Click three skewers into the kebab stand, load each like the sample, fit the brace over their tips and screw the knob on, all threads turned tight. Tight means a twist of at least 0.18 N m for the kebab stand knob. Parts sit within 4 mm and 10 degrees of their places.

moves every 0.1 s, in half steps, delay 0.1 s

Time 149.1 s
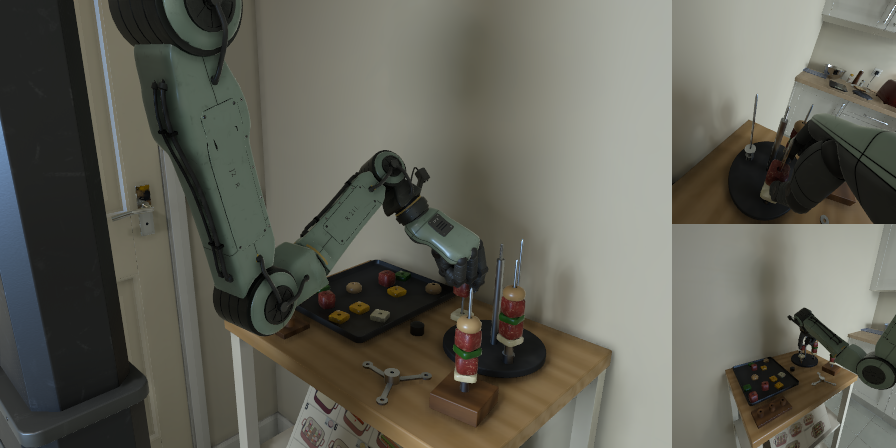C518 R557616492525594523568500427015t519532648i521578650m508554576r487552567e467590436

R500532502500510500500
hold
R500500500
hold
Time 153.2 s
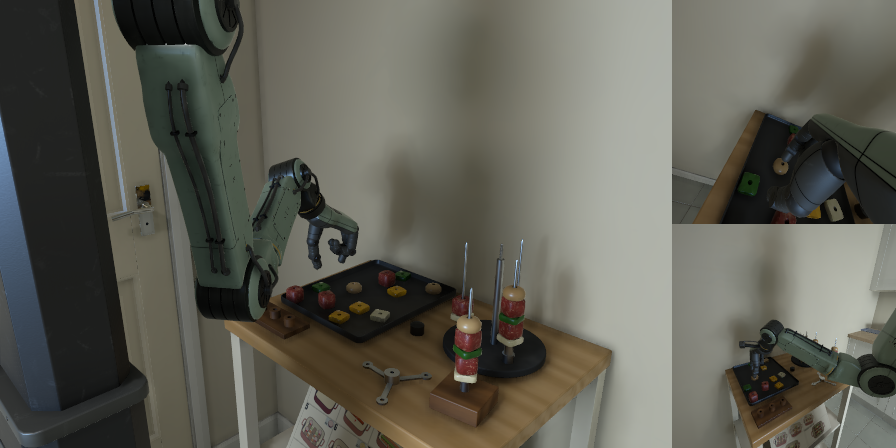C518 R491624554491599513583500556027t520524648i520589650m508552589r487548580e458589444

R480536530500480500500
R492538515502490500500
R500524502
R502508499
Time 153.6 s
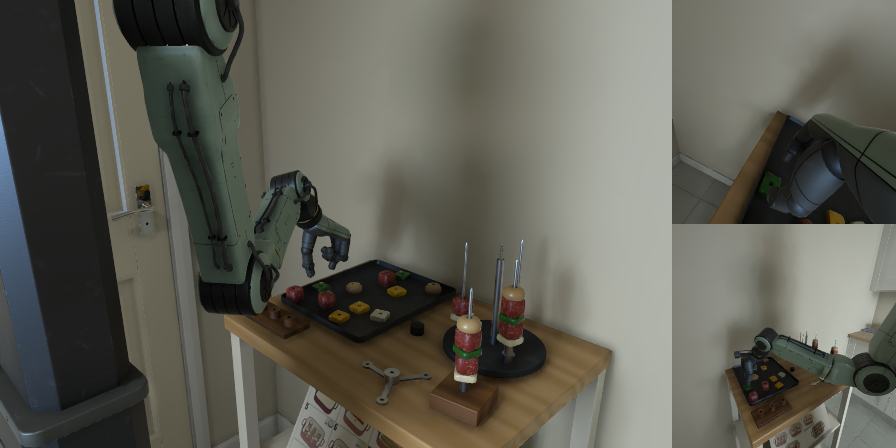C518 R488631558490599512577500564027t520524648i520589650m508552589r487548580e458589445

hold
hold
R500500500
hold
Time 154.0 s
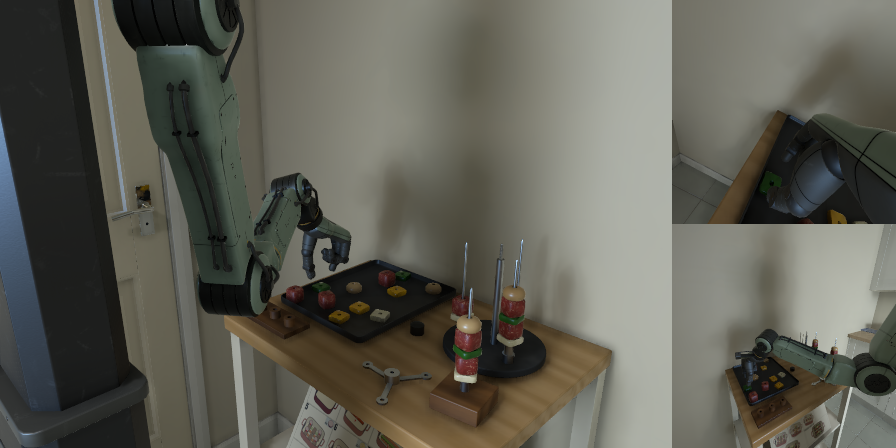C518 R488632558490599512577500564027t520524648i520589650m508552589r487548580e458589445

hold
R499520498
R499540498
R500548500
R500542500
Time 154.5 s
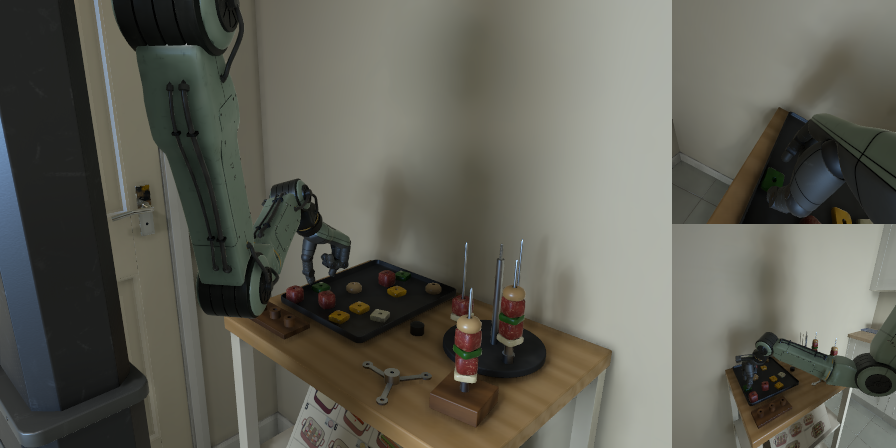C518 R488637558490599512577500564027t520524648i520589650m508552589r487548580e458589444

R500524498
hold
hold
hold
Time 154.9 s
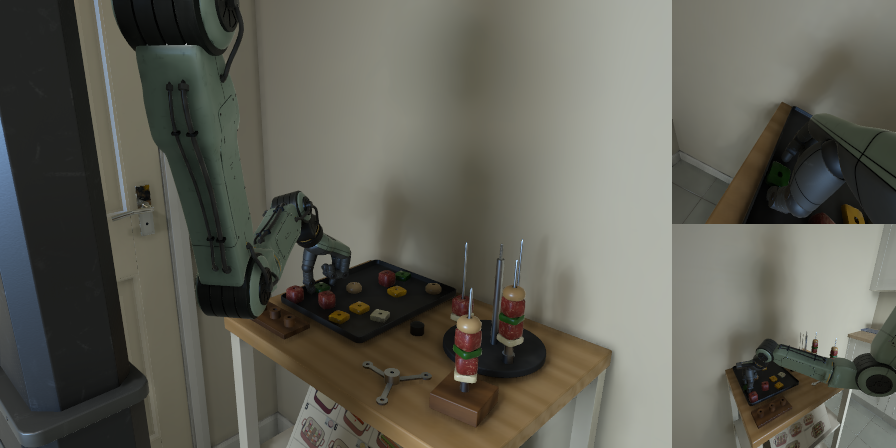C518 R488641558490599512577500564027t520524648i520589650m508552589r487548580e458589444

R500504500t500501500
Rt500504500i500496500
hold
Ri500496500
Rt499504500i500496500
Ri500496500
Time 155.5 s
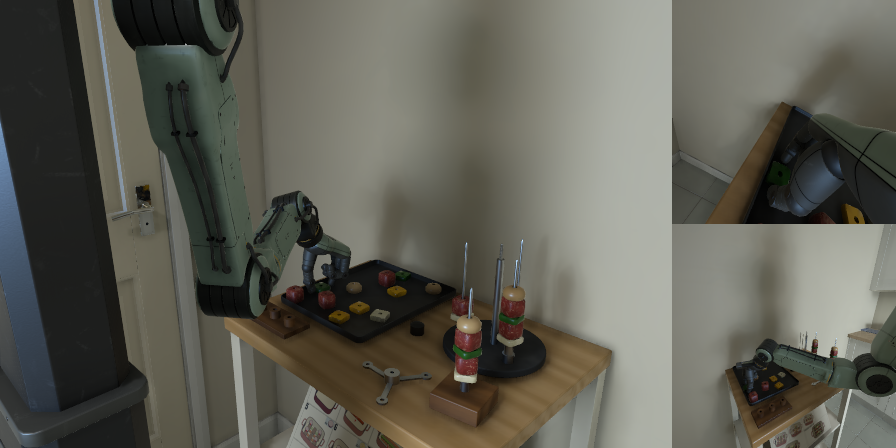C518 R488641558489599512577500564024t520526649i520585650m508552589r487548580e458589444

Rt499504500i500495500
Rt500505500i500495500
Rt500505500i500495500
Rt500502500i500499500
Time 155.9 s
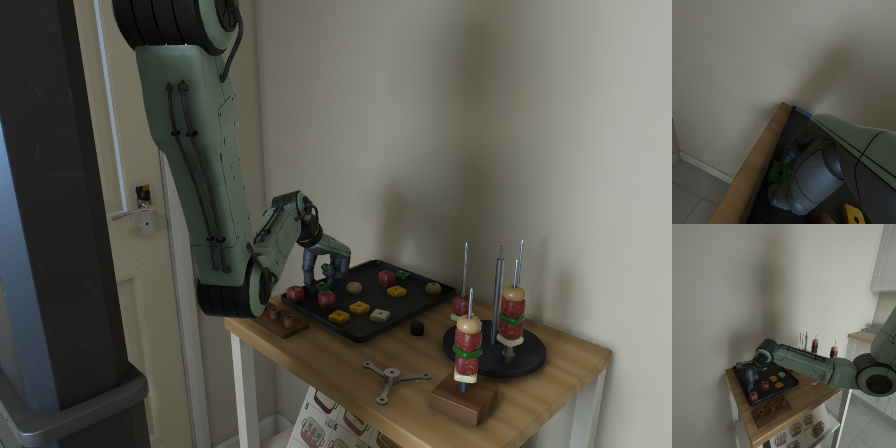C518 R488641558489599512577500564019t520528649i520581650m508552589r487548580e458589444

Rt500504499i500497499m500501500r500500499
Rt500508498i501493498m500500497r500500497
Rt501511498i502490498m500500496r500500496
Ri501491498m500500496
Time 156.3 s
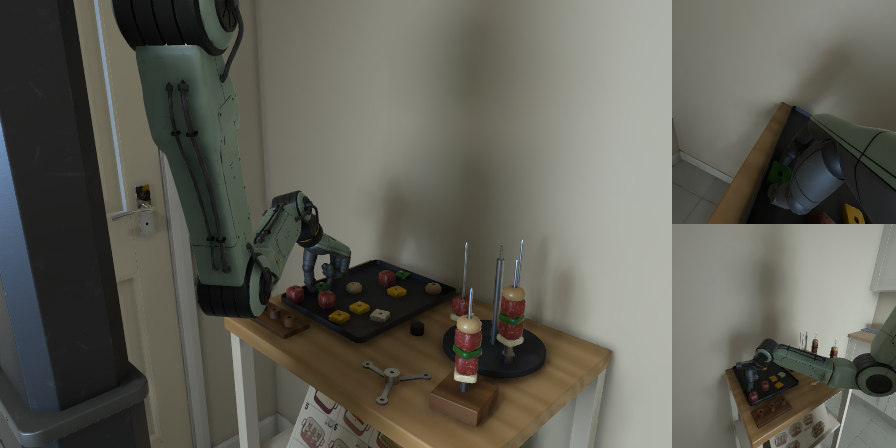C518 R488641558489599512577500564018t520529649i521579650m508552587r487548577e458589444

Rt501511498i501491498m500500496r500500497
Rm500500496r500500497
Rm500500496r500500497
R500500500m500500496r500501497
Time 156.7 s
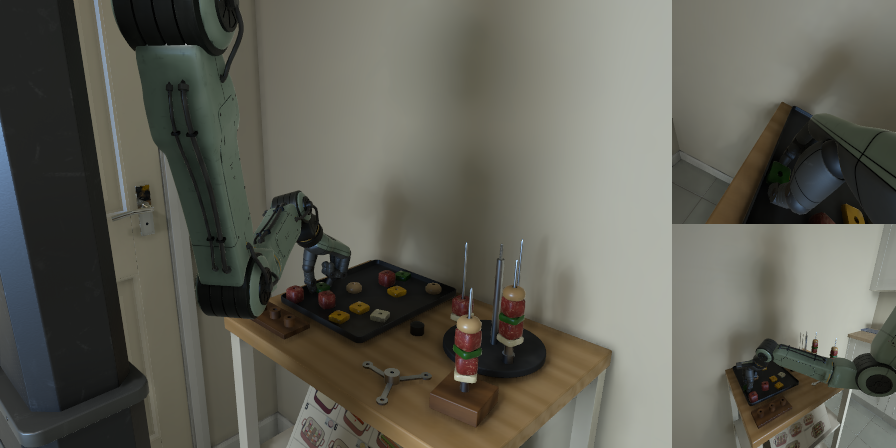C518 R488641558489599512577500564018t520529649i520579650m508552582r487548573e458589444

R500478498m500500496r500501497
R503452497500502498500
R518434484500508500500i501492498m500501497r500501497
R537428468500516500500t500511498i501491498
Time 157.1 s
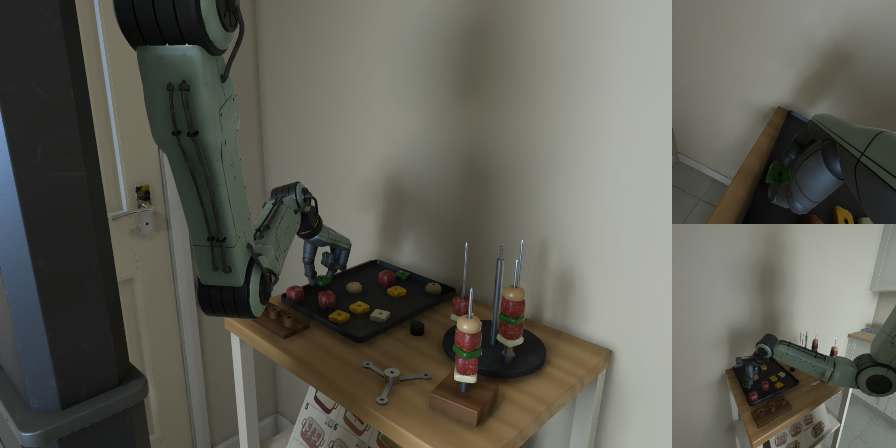C518 R490632556490599513579500562017t520529649i520579650m508553578r487550570e458589443

R554430456500524500500m500501498r500501498
R566436448500530502500m500501499r500501498
R570440441500532502500t501511498
R571442439500532500500
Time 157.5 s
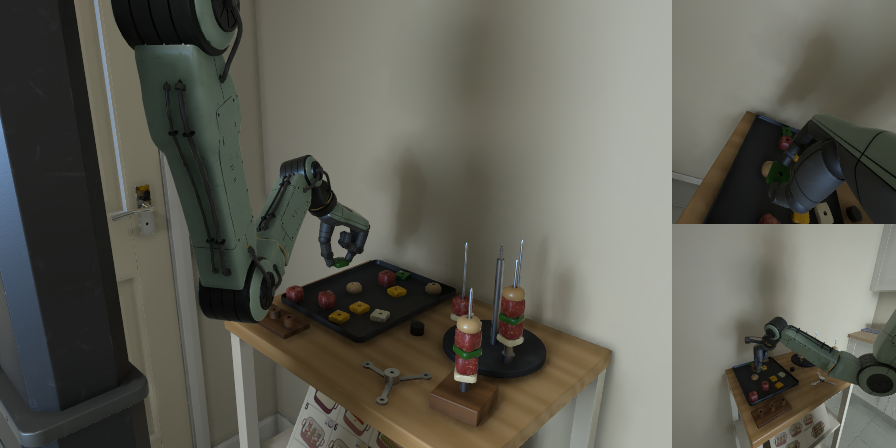C518 R503617545492598516590500544018t519530649i520579650m508554576r487551567e460590441

R571446437498532500500
R572448435498534500500
R572448435498532500500
R572448435498532500500
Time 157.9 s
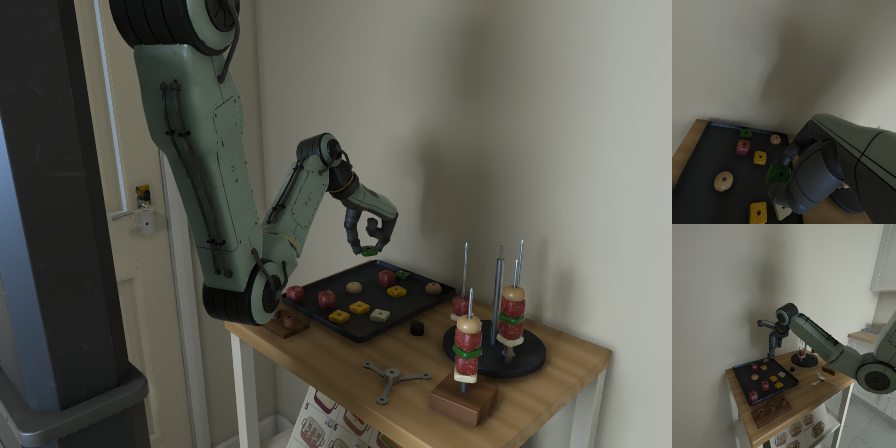C518 R519606531496598517598500521018t519530649i520579650m508554576r487551567e463589440

R572448433498532500500
R572450433498532500500
R572452433496532499500
R572452433496532499500
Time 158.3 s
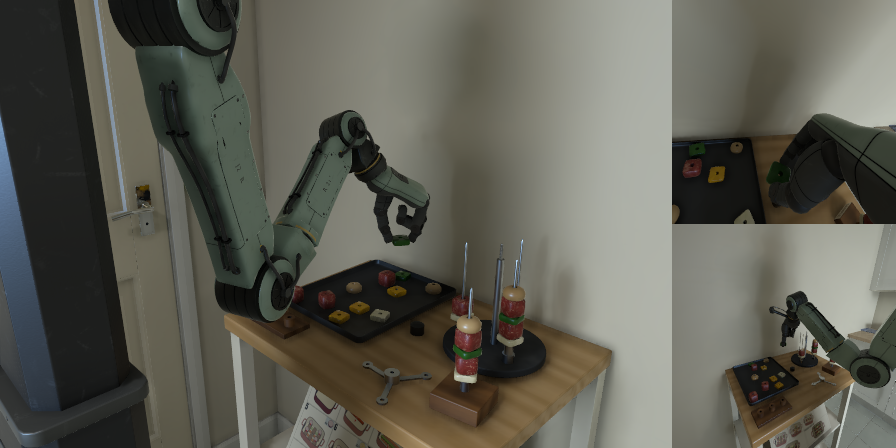C518 R535595517500598517600501497018t519530649i520579650m508554576r487551567e468588443

R573452431496532499500
R573454431498532500500
R571462429498532500500
R569472430496532499500
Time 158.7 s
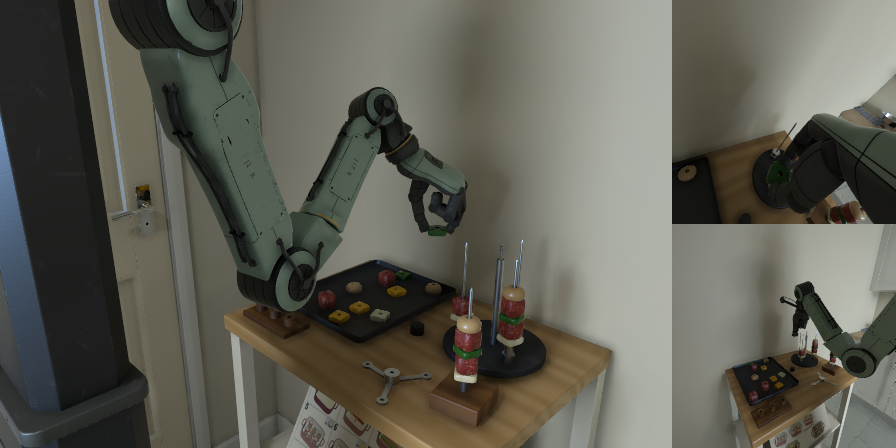C518 R551585501504599516596501473018t519530649i520579650m508554576r487551567e477586446

R552494447496524499500
R530512468498514500500
R514514485t501509498i501492498r500501500
Rt502508498i501493498
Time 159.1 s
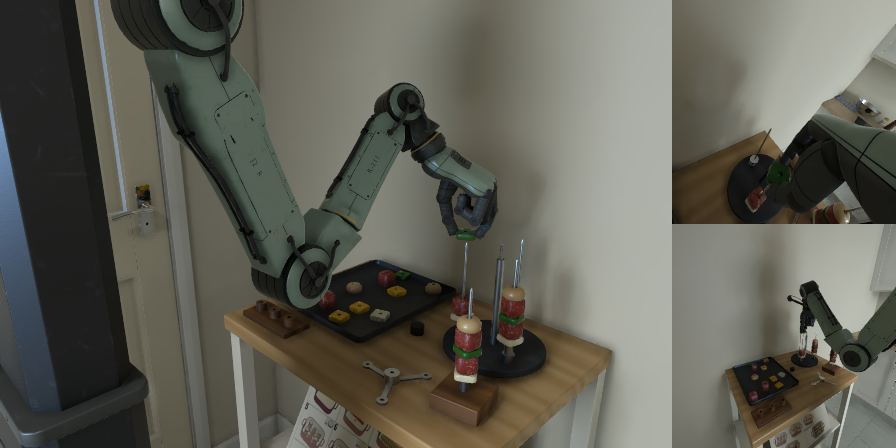C518 R559586493505599515592501462018t519530649i520579650m508554576r487551567e480585446

Rt501504499i500496499m500500501r500500501
Rm500499503r500499503
hold
Rm500499503r500499503
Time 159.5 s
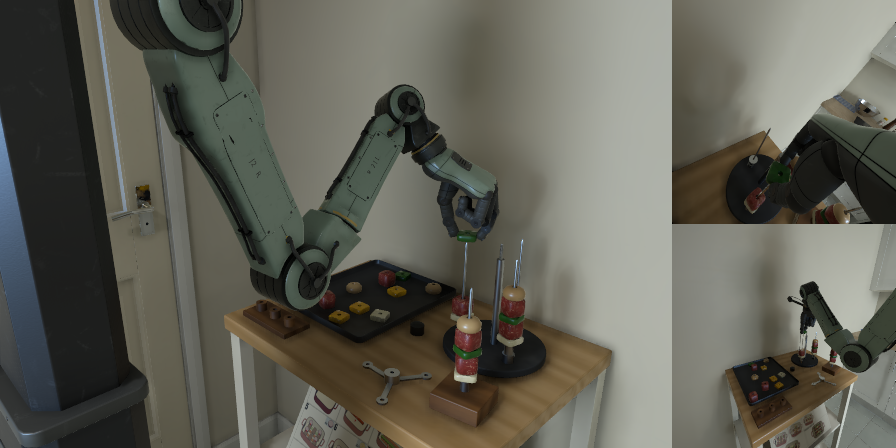C518 R559586493506599514592500462018t520529649i520580650m508553578r487551569e480585445

hold
hold
R500508500
R501518502500502500500
R501524502500504498500
